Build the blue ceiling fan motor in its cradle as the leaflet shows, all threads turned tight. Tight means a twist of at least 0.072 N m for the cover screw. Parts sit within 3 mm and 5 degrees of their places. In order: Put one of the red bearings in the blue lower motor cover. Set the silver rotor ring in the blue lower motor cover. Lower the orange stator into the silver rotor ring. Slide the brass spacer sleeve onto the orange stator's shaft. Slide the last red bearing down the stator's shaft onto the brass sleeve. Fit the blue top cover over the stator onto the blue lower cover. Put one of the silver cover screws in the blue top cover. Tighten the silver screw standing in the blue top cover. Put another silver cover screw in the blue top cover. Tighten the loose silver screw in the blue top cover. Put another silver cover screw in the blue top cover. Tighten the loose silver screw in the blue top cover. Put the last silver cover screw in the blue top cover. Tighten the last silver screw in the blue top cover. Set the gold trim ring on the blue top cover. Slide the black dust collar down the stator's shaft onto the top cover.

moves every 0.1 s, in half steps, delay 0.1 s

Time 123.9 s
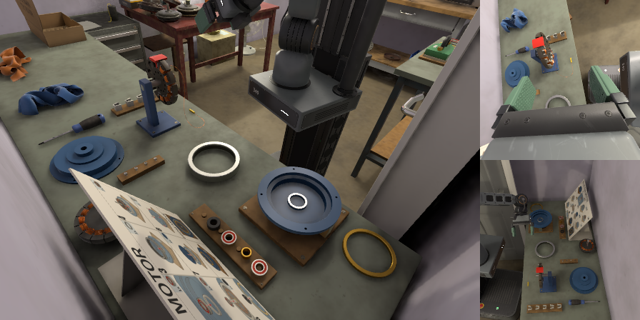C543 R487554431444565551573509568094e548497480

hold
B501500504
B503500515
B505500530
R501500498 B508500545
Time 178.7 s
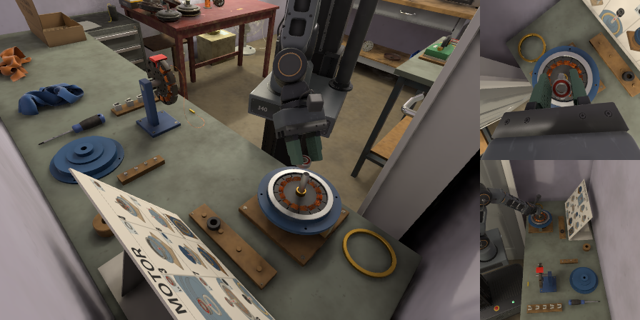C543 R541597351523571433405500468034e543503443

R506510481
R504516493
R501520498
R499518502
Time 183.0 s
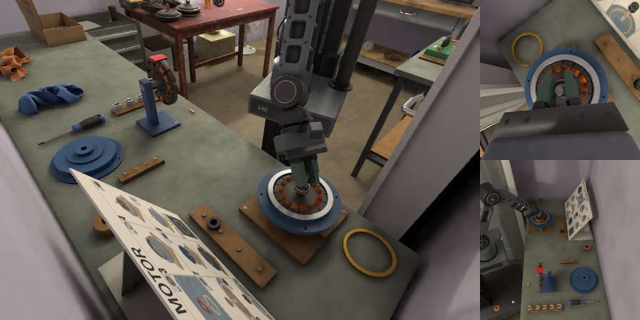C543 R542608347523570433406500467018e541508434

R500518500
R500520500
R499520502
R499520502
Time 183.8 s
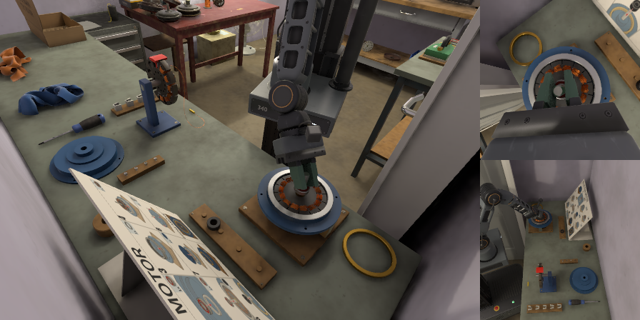C543 R543610347524569432406500467018e541509432

hold
hold
R500510500503500500500
R500498500500500500500
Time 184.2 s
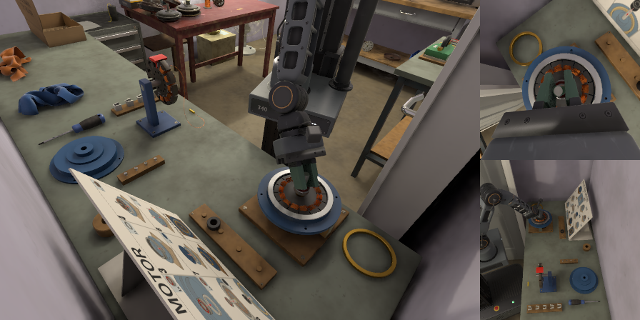C543 R543610347524569432406500467018e541509432

R500474497
R497446500
R478428507500504500500
R454428513501510498540
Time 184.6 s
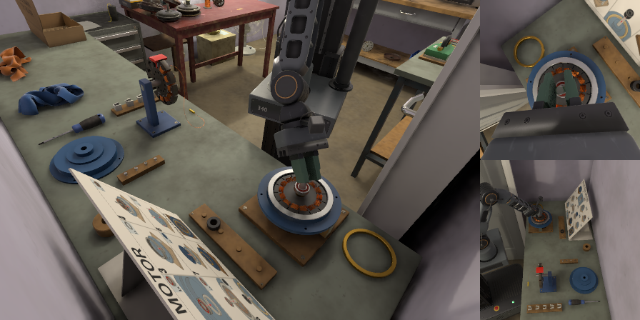C543 R541601348523569431405500468018e542505439

R421452521500518500540
R398486528502522501540
R387508528503524500540
R387514528503524500540
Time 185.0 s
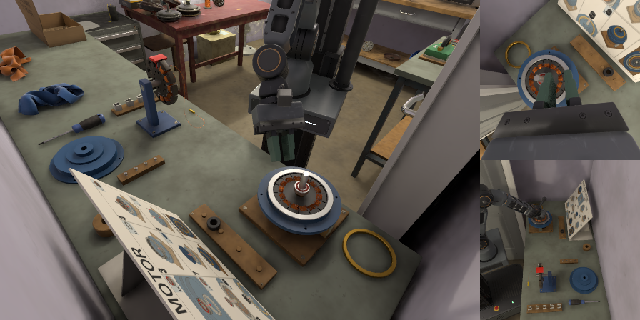C543 R521595353513570429402500482025e538503445

R389518530502524501540
R389518530502524501540
R389518530502524501540
R390518531502524501540
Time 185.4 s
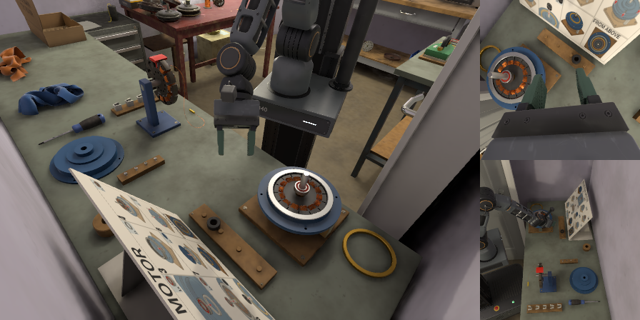C543 R497599359500570429400500500061e530504445

R391518530503524500533
R389518530503526500500
R389518530502526501500
R389518530500524500500
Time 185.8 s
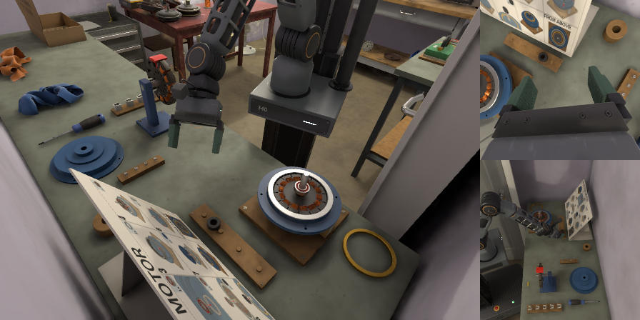C543 R473603366487571431402500518094e521508444

R389518530500524500500
R390518531503524500500
R390516531503524500500
R389516533503524500500
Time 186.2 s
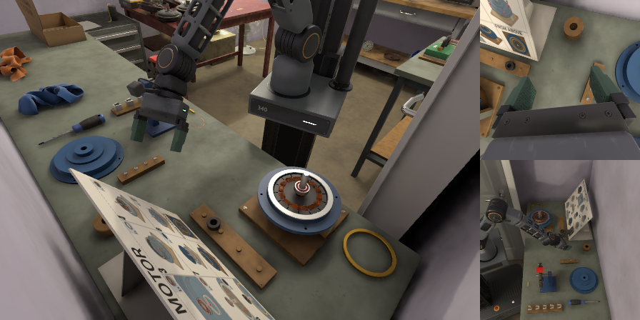C543 R449607373476572435406500535094e510514444

R390516531502524501500
R390516531502524501500
R390518531501526498500
R390518531501526498500
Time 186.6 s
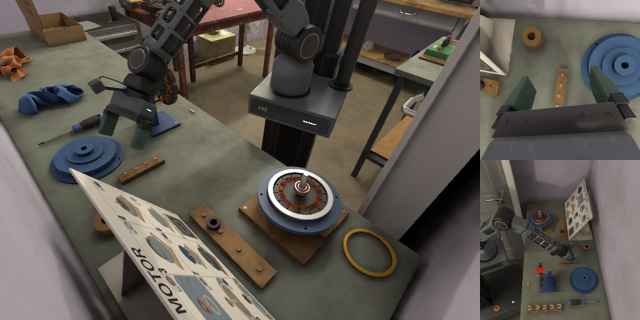C543 R422611381464573442415501553094e500522444

R390520531502524501500
R391522530502524501500
R401530528500522500500
R414538523500520500500
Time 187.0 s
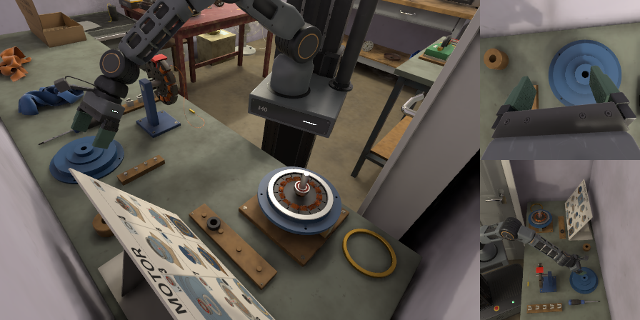C543 R400617387455574449425500567094e489535444

R441544515500514500500
R471542506
R490526502
hold
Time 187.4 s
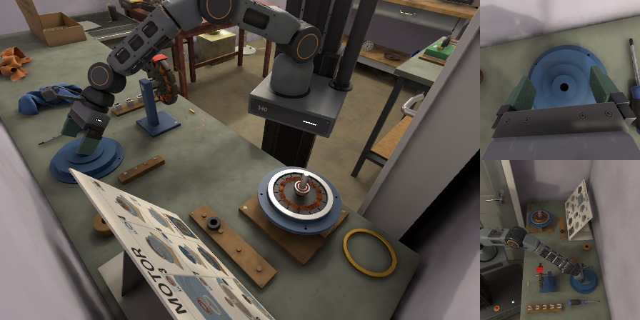C543 R394624389453574452428500570094e484544444

hold
hold
hold
R501500498
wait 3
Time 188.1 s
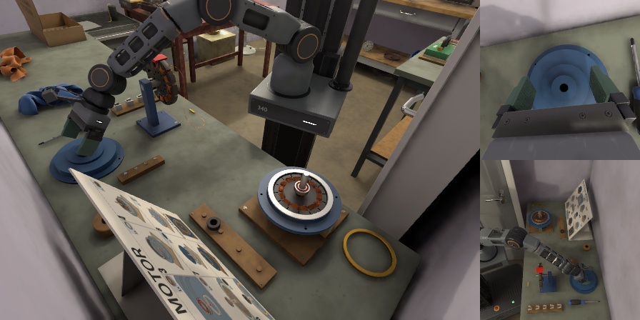C543 R394624389453574451428500570094e484544444

R499510502501502498470
R497518503503502500500
R499522502
R500518500
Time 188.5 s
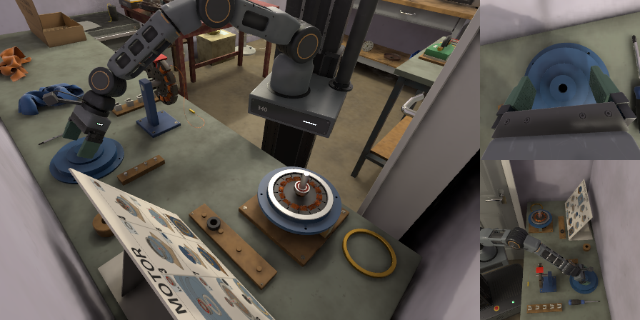C543 R394627389453575453429500570092e483546444

hold
R500504500
hold
R499500502500500500460
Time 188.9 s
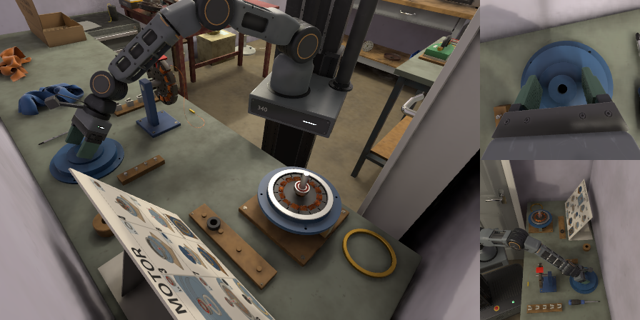C543 R394628389453574453429499570060e483547443

R500500500500500500460
R500500500500500500460
R500500500500500500460
R500500500500500500490
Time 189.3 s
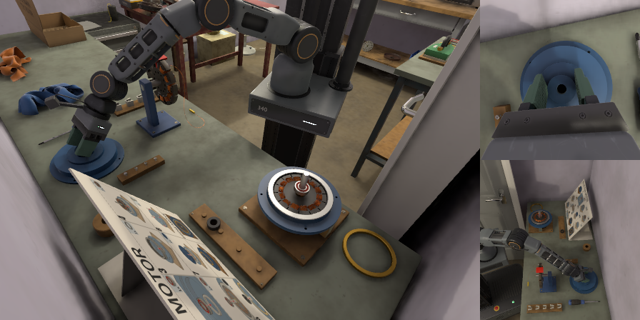C543 R394628389453574453429499570048e483547443

R500500500500500500490
R500500500500500500490
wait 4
R504474498
R511448496500496500500
R536426489500488500500
R564424482500482500500
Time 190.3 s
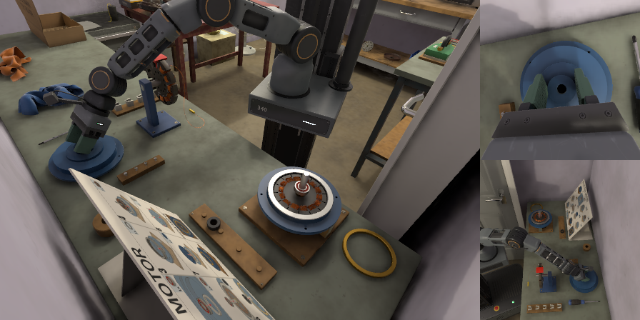C543 R395622389454575452427499569048e486540444

R585436473500476500500
R597452471500470500500
R604466469498468499500
R606472468498468499500
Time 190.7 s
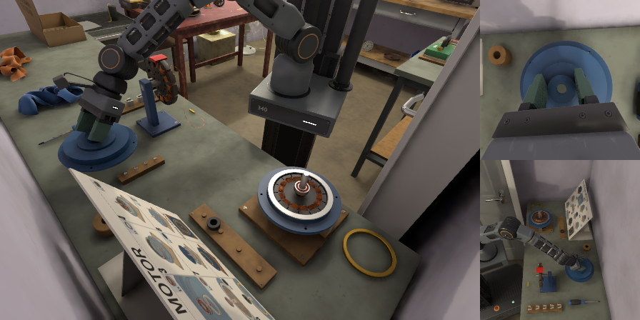C543 R417609382465575443414500552048e496525445

R608474468500468500500
R610476469500468500500
R610476469500468500500
R610476469500466500500
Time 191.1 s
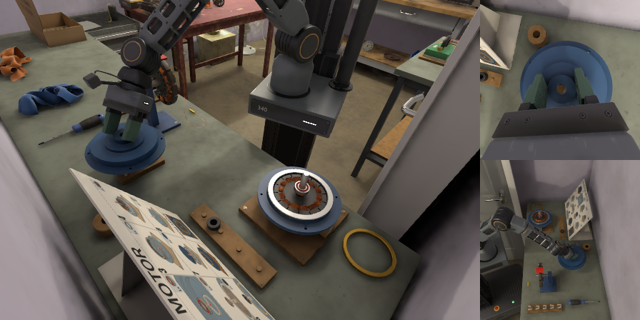C543 R437605376478575437406500533048e506516445

R608476468500466500500
R607476469498468499500
R609476470498468499500
R609474470500466500500
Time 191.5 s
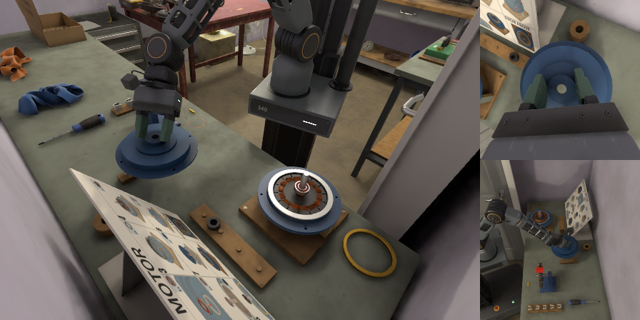C543 R460600370493574434401500510048e516510446

R609474470500466500500
R609476470501468498500
R609476470500468500500
R609476470498468499500
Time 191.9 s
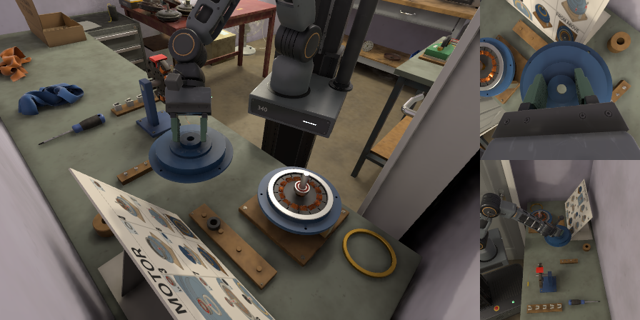C543 R483595363509575434401500486048e525506446

R607476472498468499500
R606474473500468500500
R606474473500468500500
R607476472500468500500
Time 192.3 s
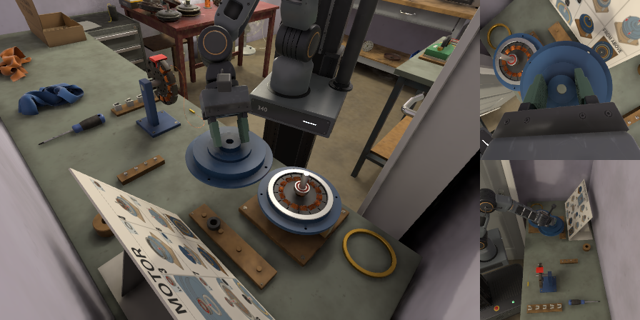C543 R509590356526575439408500460048e532503446

R607476472500468500500
R606478473498468499500
R603484474498468499500
R596498475501470498500
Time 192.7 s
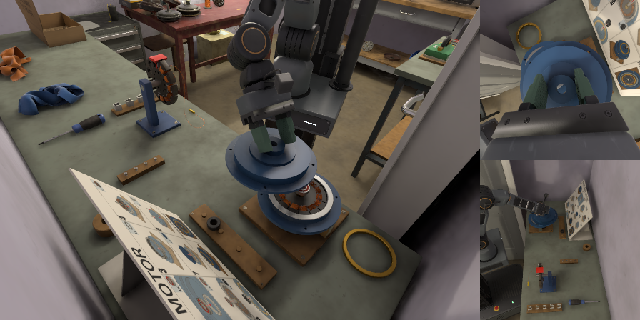C543 R529586351538575445418500442048e538503444

R575524481501478498500
R547548488498486499500
R521556494
R506548500500498500500
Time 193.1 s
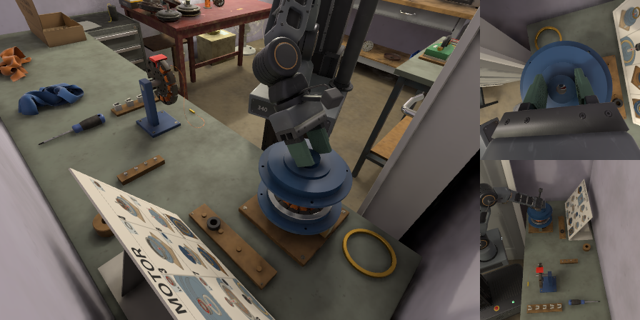C543 R544593347547574452428500431048e539506437

R499526502
hold
hold
R499498502
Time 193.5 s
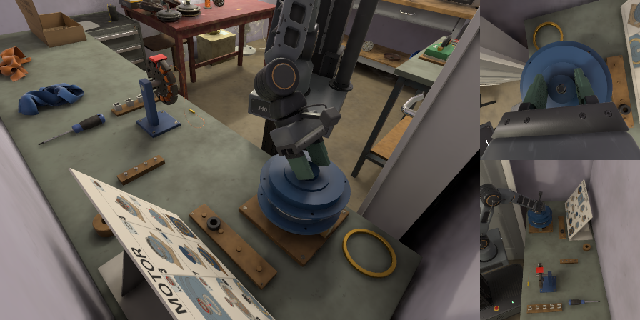C543 R544598347547574452428500431048e538507435

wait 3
R500506503
R502516504
R502520504
R500516503
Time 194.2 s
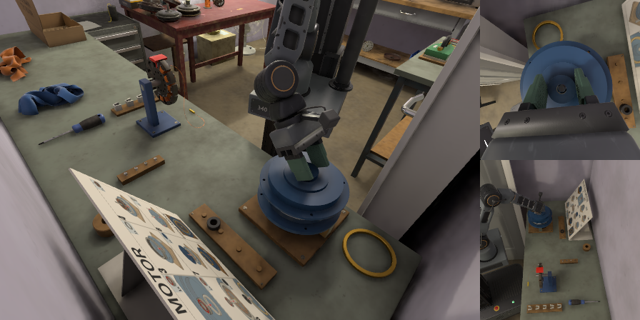C543 R544601348547574452428500431048e538508434

R499508502
hold
hold
hold
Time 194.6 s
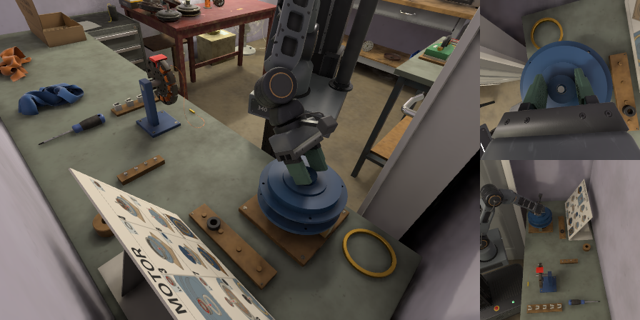C543 R544602348547574452428500431048e538509433

R500514500500498500500
R500530500
R499532502
R499524502
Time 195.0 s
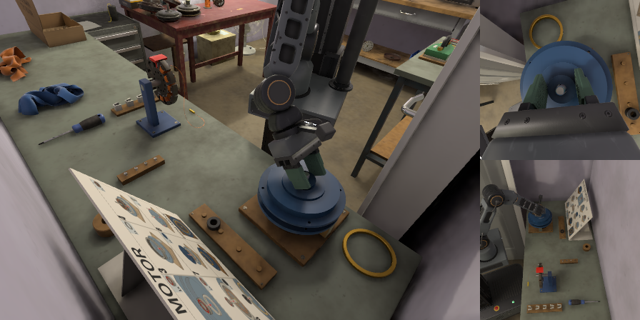C543 R544608348547574453429501430048e537511430

R499520502
R500518500
R500510500
hold
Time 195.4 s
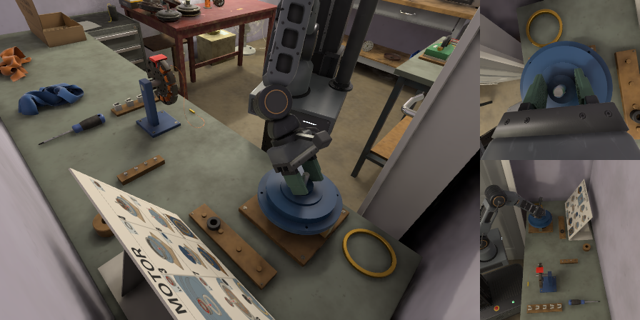C543 R544611348547574452429500430048e536512428

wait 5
R500500500
R500500500500500500514
hold
hold
hold
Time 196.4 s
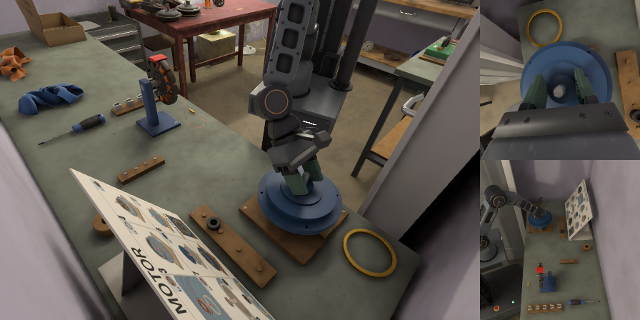C543 R544611348547574452429500430057e536512428

hold
hold
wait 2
R500474500
R496448502502500501460
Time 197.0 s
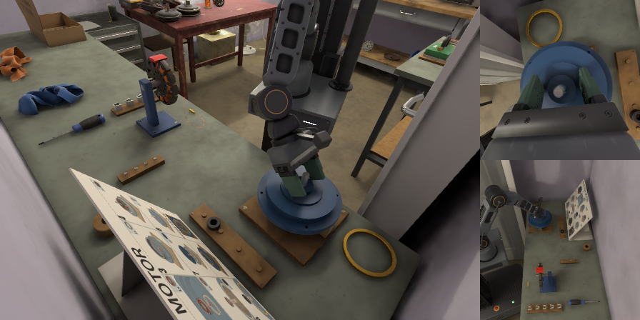C543 R544609348547574452429500430062e537511429

R472442510505502504460
R443454519508506507460
R417482528511510509500
R402510533514512512464
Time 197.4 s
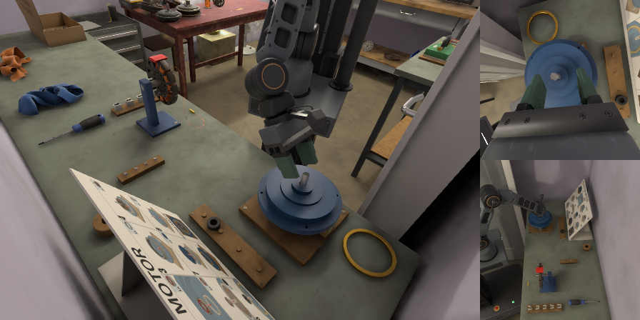C543 R533600352541579454426500433045e535507437

R395524538515512513500
R393526539517514515500
R395526544518514513500
R395528546518512513500
